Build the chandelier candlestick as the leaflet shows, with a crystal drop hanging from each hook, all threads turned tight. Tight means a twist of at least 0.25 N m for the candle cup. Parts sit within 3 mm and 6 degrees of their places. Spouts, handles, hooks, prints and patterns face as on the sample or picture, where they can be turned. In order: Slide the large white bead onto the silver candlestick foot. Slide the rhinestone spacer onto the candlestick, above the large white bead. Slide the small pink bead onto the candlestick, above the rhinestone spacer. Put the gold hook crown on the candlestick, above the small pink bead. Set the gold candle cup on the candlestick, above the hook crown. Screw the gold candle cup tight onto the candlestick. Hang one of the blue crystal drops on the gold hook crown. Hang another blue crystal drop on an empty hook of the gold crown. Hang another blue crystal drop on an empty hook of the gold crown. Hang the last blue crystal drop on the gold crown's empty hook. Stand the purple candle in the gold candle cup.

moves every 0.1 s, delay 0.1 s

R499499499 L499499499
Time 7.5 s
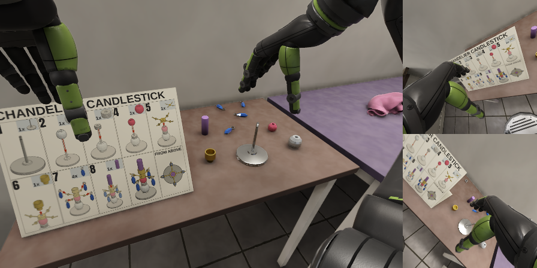C535 R532540330500600499442501581096t515488623i521606624m504606625r487607622l472604602e600543309 L460530298500600499558499419096t515512623i521394624m504394625r487393622l472396602e414500234

R499497499 L499498499
R499493499e500495500 L499493499e501494501
R499487499e501489500 L499487499e501487501
R499482499e501483500 L499482499e501481501
R499477499e500480500 L499478499e501479501
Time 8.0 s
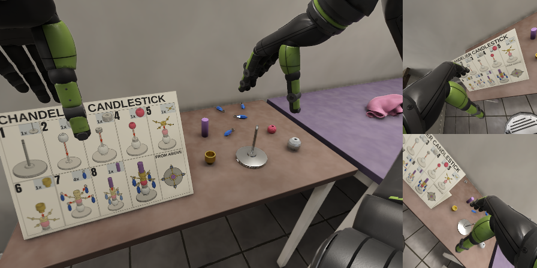C535 R532540330500600499442501581096t515488623i521606624m504606625r487607622l472604602e600544309 L460530298500600499558499419096t515512623i521394624m504394625r487393622l472396602e414501234

R499472499e499476500 L499473500e503477500
R499475499e500477500 L499475500e503478500
R500478499e500480500 L500479499e501479501
R500478499e500480500 L500478498e501479501
R499479500e501481500 L499479499e501479501
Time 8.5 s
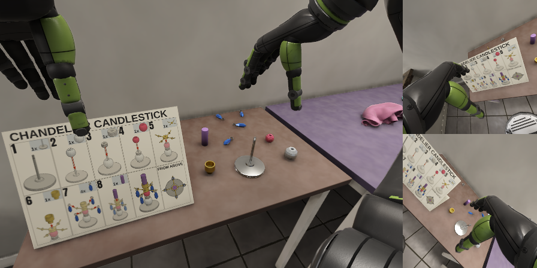C535 R532538330500600499442501581096t515488623i521606624m504606625r487607622l472604602e600543309 L460529299500600499558499419096t515512623i521394624m504394625r487393622l472396602e415501234

R499478499e501480500 L499479499e501479501
R499478499e500480500 L499478499e501479501
R499478499e500480500 L499478499e501479500
R499478499e500480500 L499478499e501479500
R500479498e501481500 L499480498e500480501
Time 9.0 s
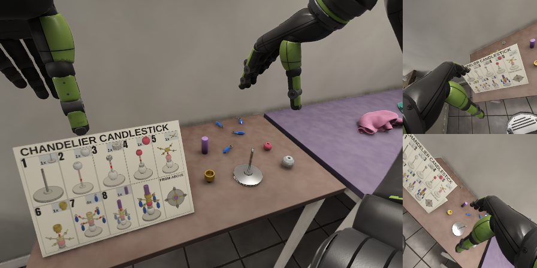C535 R532538330500600499442501581096t515488623i521606624m504606625r487607622l472604602e600543309 L460528299500600499558499419096t515512623i521394624m504394625r487393622l472396602e415501233

R500479498e501481500 L499479498e500479501
R499478499e501480500 L500478499e501478501
R499478499e501479500 L500478499e501478501
R499477499e501479500 L500478498e501478501
R500479498e501481500 L499479498e500479501
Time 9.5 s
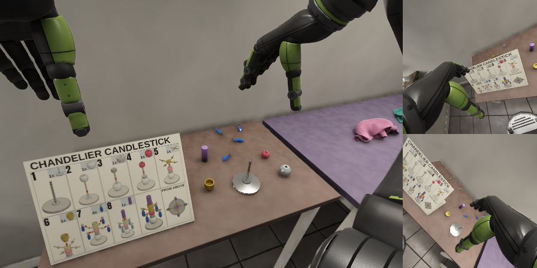C535 R532539330500600499442501581096t515488623i521606624m504606625r487607622l472604602e600543309 L460529298500600499558499419096t515512623i521394624m504394625r487393622l472396602e415501233

R500483498e502484499 L499483498e499480501
R500489498e502490499 L499490499e499486501
L500496499
hold
hold
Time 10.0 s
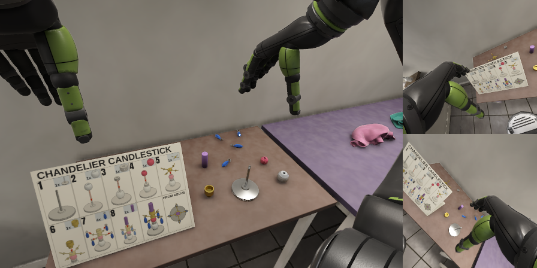C535 R532541330500600499442501581096t515488623i521606624m504606625r487607622l472604602e601543309 L460531299500600499558499419096t515512623i521394624m504394625r487393622l472396602e414501233

hold
R499498498
hold
hold
R499498499
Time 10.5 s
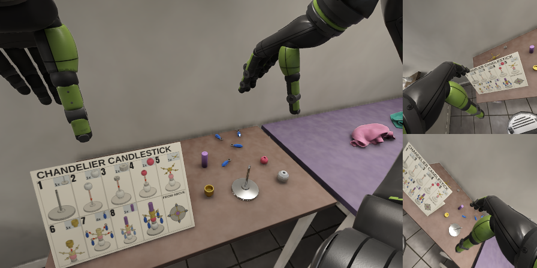C535 R532540330500600499442501581096t515488623i521606624m504606625r487607622l472604602e600543309 L460530298500600499558499419096t515512623i521394624m504394625r487393622l472396602e415500233

R498498500
R497498500500500501500
R496498500
R496498501501500501500
R495498502501500501500
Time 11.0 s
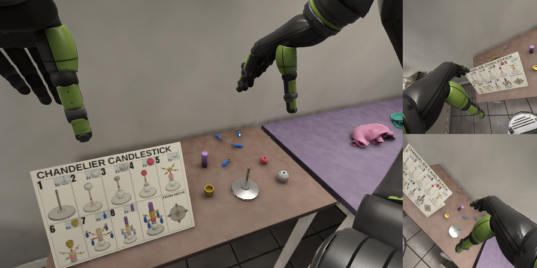C535 R530540331499600499442500581096t515488623i521606624m504606625r487607622l472604602e600543309 L460530299500600499558499419096t515512623i521394624m504394625r487393622l472396602e415500233

R494498503500499502500e497503504
R493498503500499502500e496504506
R492498504501500502500e497503505
R492498504501500503500e497501503
R491498504e498503504
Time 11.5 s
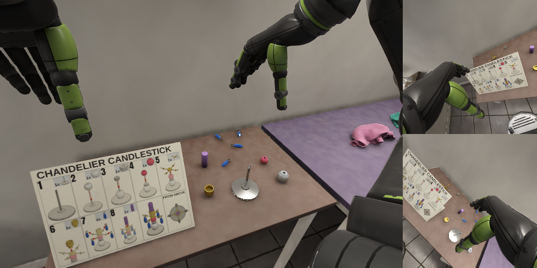C535 R527540334496600500441497581096t515488623i521606624m504606625r487607622l472604602e598543311 L460530298500600499558499419096t515512623i521394624m504394625r487393622l472396602e415500233

R490498505500499503500e496503505
R489499506500499504500e496504505
R489499506500500504500e497505505
R489499507500500504500e496503505
R488499507500499504500e495504506
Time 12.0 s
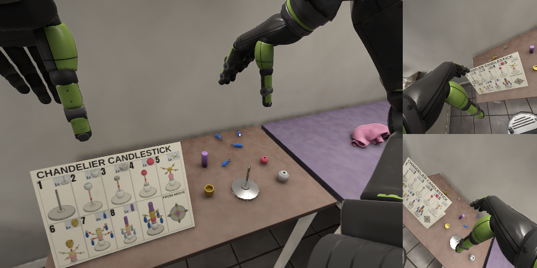C535 R522539337490600500441494581096t515488623i521606624m504606625r487607622l472604602e596544314 L460530298500600499558499419096t515512623i521394624m504394625r487393622l472396602e415500233

R488500507500499504500e496507506
R487500508500499505500e495507506
R487500509499500506500e496509506
R488501509499500506500e495508506
R488502510499500506500e495509506
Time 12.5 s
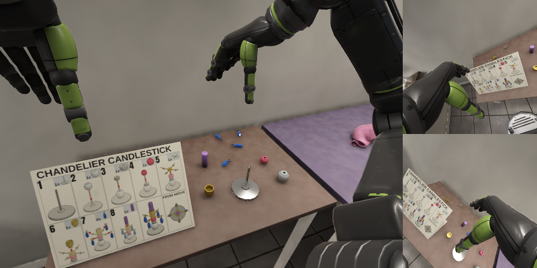C535 R514540343480598498441490580096t515488623i521606624m504606625r487607622l472604602e593547317 L460530298500600499558499419096t515512623i521394624m504394625r487393622l472396602e415500233

R488503511499500506500e495511506
R489503511499501506500e496511505
R490504511498501507500e497512504
R490504512498501507500e498515504
R492506513498502507500e497515504
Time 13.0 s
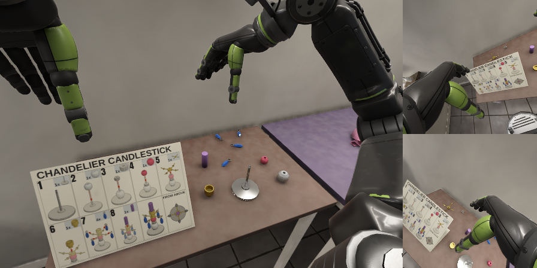C535 R508542350469595496443485581096t515488623i521606624m504606625r487607622l472604602e590552320 L460530298500600499558499419096t515512623i521394624m504394625r487393622l472396602e415500233

R493506514498502508500e498515503
R494507515498503508500e498516502 Le501500501
R496508516497503507500e498516501
R499509516497504507500e499517499
R501509516497505507500e501517498
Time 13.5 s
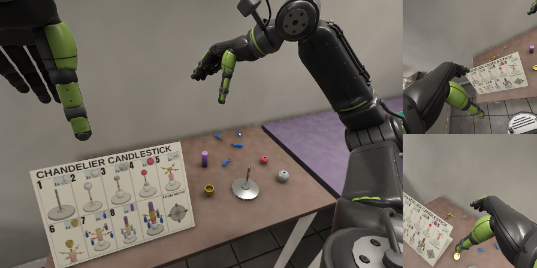C535 R505546359456590493449482584096t515488623i521606624m504606625r487607622l472604602e589560322 L460530298500600499558499419096t515512623i521394624m504394625r487393622l472396602e415500233

R503510517497505507500e502517497
R505513518498505507500e502519496
R507514519498506507500e504520494
R510515519497508506500e503518494
R513518520497509505500e504518493
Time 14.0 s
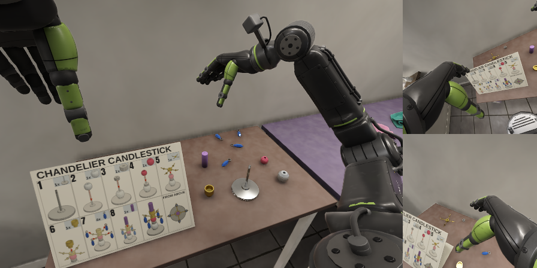C535 R507553369444583494461480590096t515488623i521606624m504606625r487607622l472604602e590570320 L460530298500600499558499419096t515512623i521394624m504394625r487393622l472396602e415500233

R515521522497509504500e504518492
R518525524497510503500e504518491
R521529524497511501500e505517490
R525534524497512500500e505518489
R528536523496513499500e504518489
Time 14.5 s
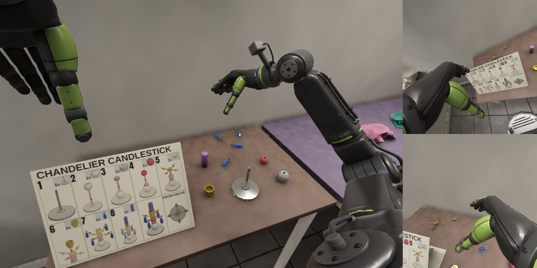C535 R517567383439579500479484597096t515488623i521606624m504606625r487607622l472604602e592580316 L460530298500600499558499419096t515512623i521394624m504394625r487393622l472396602e415500233

R532539521495514498500e505518487
R536542519495516498500e506517485
R540543518494518498500e507516484
R543543515494519498500e506515484
R545543511494520498500e507514483
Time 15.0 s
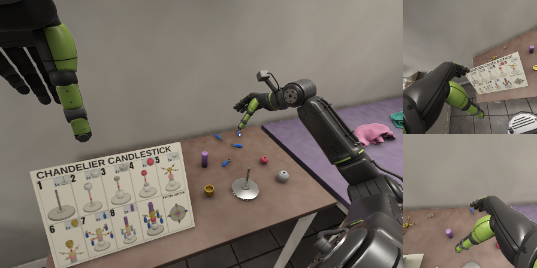C535 R534587394442581509505493600096t515488623i521606624m504606625r487607622l472604602e595589308 L460530298500600499558499419096t515512623i521394624m504394625r487393622l472396602e415500233

R547542508494521498500e507512483
R549540504494521497500e507511483
R550538501494522497500e507509483
R549535498495521497500e507507483
R549531495496520497500e506506483
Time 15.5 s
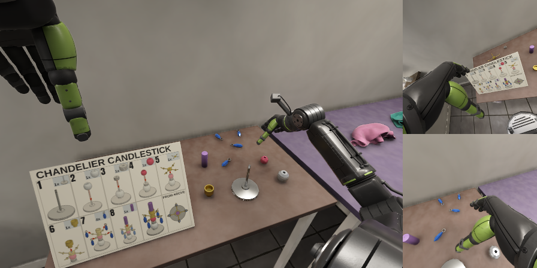C535 R563612399452585522546503589096t515488623i521606624m504606625r487607622l472604602e598596298 L460530298500600499558499419096t515512623i521394624m504394625r487393622l472396602e414500233

R546527493497519497500e506505484
R544524491498517497500e506504485 L499499498
R541521490498515496500e506503486
R538517489499514496500e505502487
R532513489499512497500e504502489
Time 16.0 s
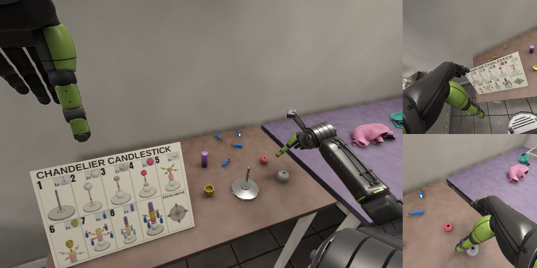C535 R588626396465588532572504569096t515488623i521606624m504606625r487607622l472604602e602599289 L460530298500600499558499419096t515512623i521394624m504394625r487393622l472396602e414500233

R528511490500510497500e504501490
R524508491500509497500e504500492
R519505492500507498500
R513503494500504498500
R507501496500503499500
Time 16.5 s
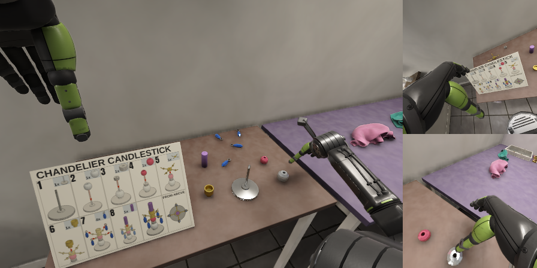C535 R601631392474590536582501557096t515488623i521606624m504606625r487607622l472604602e604600284 L460530298500600499558499419096t515512623i521394624m504394625r487393622l472396602e414500233

hold
R500499499
hold
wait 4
R499496498
hold
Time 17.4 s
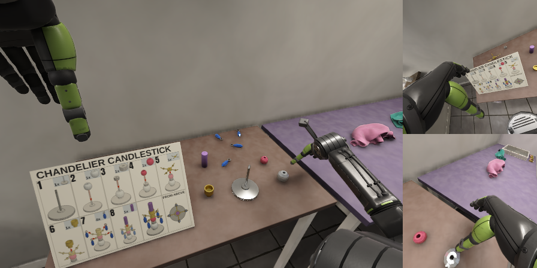C535 R603632391476590537584500555096t515488623i521606624m504606625r487607622l472604602e604600284 L460530298500600499558499419096t515512623i521394624m504394625r487393622l472396602e414500233

hold
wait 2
Ri501500500r500489501l500498501
Ri502500500m501500500r500458494l502476507
Rm502500500r502436467l506446496
Ri502500500m502500500r503448447l507438468
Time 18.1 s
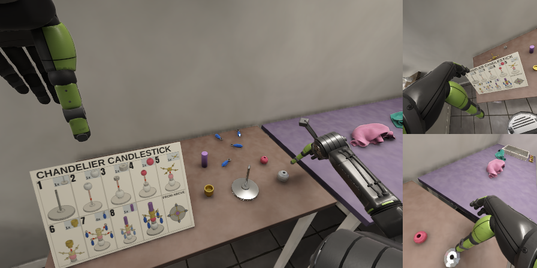C535 R603631391476590537584500555096t515488623i522605624m504606625r487579621l473591608e604600283 L460530298500600499558499419096t515512623i521394624m504394625r487393622l472396602e414500233

Rr502475453l504461454
Rr501496475l501488464
Rr500500493l501500485
Rt500501500i500499500m500499500r500500497l501500494
R492500493t500512501i500485501m500488500l501500496
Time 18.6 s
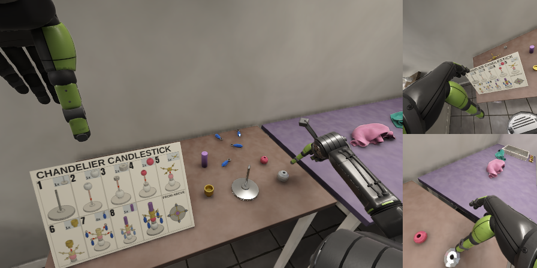C535 R603631391476590537584500555096t515488623i524605624m506606625r490540568l478539563e604600283 L460530298500600499558499419096t515512623i521394624m504394625r487393622l472396602e414500233

R481503485e500505491
R472507479t500514501i500487500m500488500
R466510475t500512500i500490500m500488500
R470515478t500506500i500495500m500489500
R479520484t500506500i500495500m500495500
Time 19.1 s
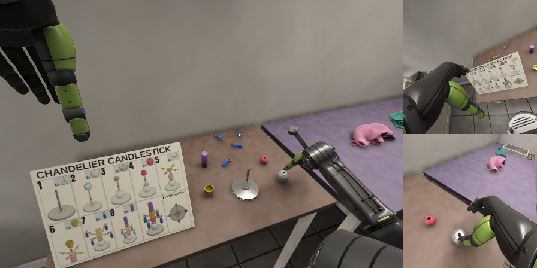C535 R590635382476590537584500555067t515505624i524586625m506589625r490540566l479539560e603605278 L460530298500600499558499419096t515512623i521394624m504394625r487393622l472396602e414500233

R489517492t500502500i500499500
R495508496t500508500i500496500m500498500r500501499l500500499e500500498
Rt500501500i500499500m500499500r500501500l500499500e503497500
R500498499t500508500i500495500m500495500r500500499l500500499
Rt500498500i500501500m500499500r500500501l500500501
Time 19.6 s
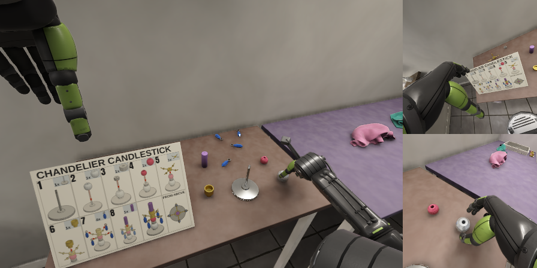C535 R586641379476590537584500555057t515511624i524582625m506584625r490540566l479539559e601608275 L460530298500600499558499419096t515512623i521394624m504394625r487393622l472396602e414500233

R499499501
R498501503
R497504504
R497509504
R497513502
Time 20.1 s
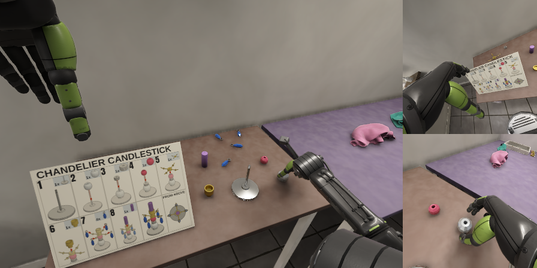C535 R586643381476590537584500555058t515510624i524583625m506583625r490540566l478539560e601608276 L460530298500600499558499419096t515512623i521394624m504394625r487393622l472396602e414500233

R498514500
R499512499
R500508499
R500504499
hold
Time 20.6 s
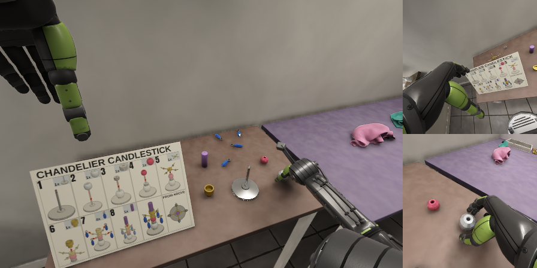C535 R585649381476590537584500555058t515510624i524583625m506583625r490540566l478539560e598611276 L460530298500600499558499419096t515512623i521394624m504394625r487393622l472396602e414500233

hold
Rt500501500i500499500m500499500
Rt500505500i500495500m500495500
hold
Rt500505500i500495500m500495500
Rt500504500i500495500m500495500
Rt500504500i500495500m500495500
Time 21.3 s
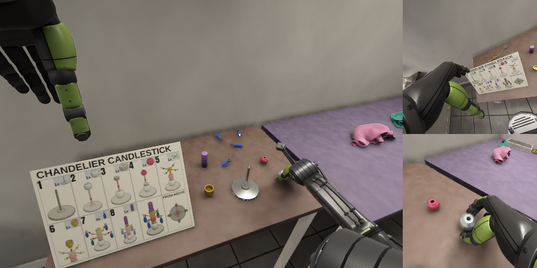C535 R585650382476590537584500555049t515514624i524578625m506579625r490540566l478539560e598611276 L460530298500600499558499419096t515512623i521394624m504394625r487393622l472396602e414500233

Rt500504500i500495500m500495500
Rt500504500i500495500m500495500
Rt500499500i500495500m500495500
Rt500505499i500498499m500498499r500500499l501500499
Rt501515498i499495499m500495498r500500497l501500497
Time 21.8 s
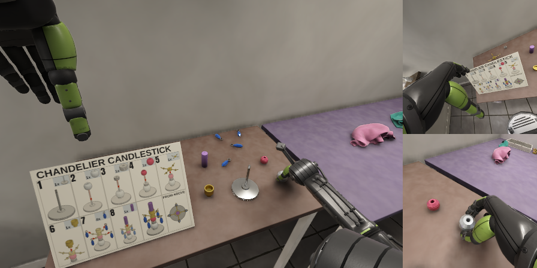C535 R585650382476590537584500555040t515517625i524572626m506572626r490540566l478539560e598611276 L460530298500600499558499419096t515512623i521394624m504394625r487393622l472396602e414500233

Rt502524495i499493498m500493497
Ri499491498m500491497r500500497l501500497
R500492499500499500500t501522495i499488498m500488497r500500497l501500497
R499483499r500500497
R496471497500497500500r500500497l500500498
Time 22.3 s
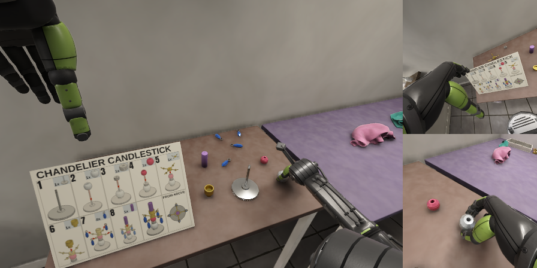C535 R585649381476590537583500555037t515520624i524572625m506573625r490540563l479539556e599610276 L460530298500600499558499419096t515512623i521394624m504394625r487393622l472396602e414500233

R492463494500494500500r500500497l500500498e511485501
R485461490500490500500e513484498
R479464487500486500500t502522495r500501497l500501498
R475470485500483500500
R475473485500482500500
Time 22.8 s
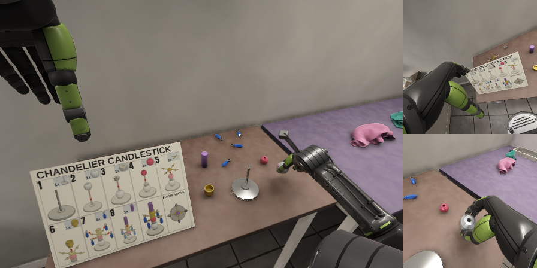C535 R579632378471590532575500567037t515520624i524571626m506572626r490540559l479539553e604604275 L460530298500600499558499419096t515512623i521394624m504394625r487393622l472396602e414500233

R475477485500482500500r500501499l500501499
R475478486501483500500
R474478486501483500500
R474477486500483501500r499501499l500501499e506489501
R476478486500483501500
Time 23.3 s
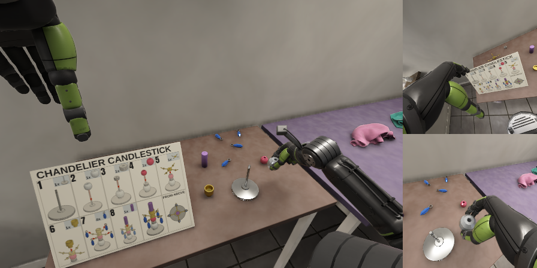C535 R565620370462590522549499587037t515520624i524571626m506572626r490541557l478541552e607600273 L460530298500600499558499419096t515512623i521394624m504394625r487393622l472396602e414500233

R478481487500485500500
R485487491500489500500
R493493496
hold
hold
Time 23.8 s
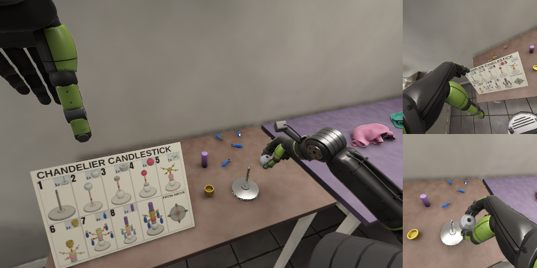C535 R555613365458590512528500596037t515520624i524571626m506572626r490542556l478542551e609597275 L460530298500600499558499419096t515512623i521394624m504394625r487393622l472396602e414500233

hold
hold
R490499502500500499500
R480500506500500498500
R476501508500500497500
R477502508500500497500
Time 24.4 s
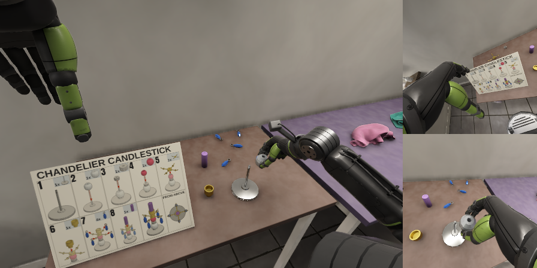C535 R551613366459590512528500596037t515520624i524571626m506572626r490542556l478542551e608595279 L460530298500600499558499419096t515512623i521394624m504394625r487393622l472396602e414500233

R482502505500500497500e500488518
R489502502e501490511
R495503500
R499503499
R500504499
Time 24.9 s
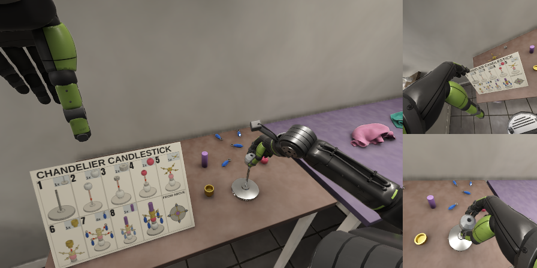C535 R544615369463592512528499596037t515520624i524571626m506572626r490542556l478542551e608590287 L460530298500600499558499419096t515512623i521394624m504394625r487393622l472396602e415500233

R500506498
hold
hold
hold
R499512499
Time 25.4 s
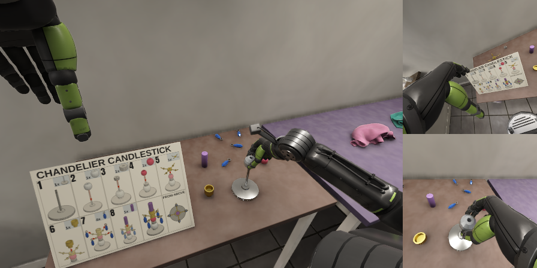C535 R544617369463592512528499596037t515520624i524571626m506572626r490542556l478542551e608591286 L460530298500600499558499419096t515512623i521394624m504394625r487393622l472396602e414500233

R499526499t503522495m500488496r500501500
R500534498
R500536498e498509493
R499536498e497509494
R499533498e496510495
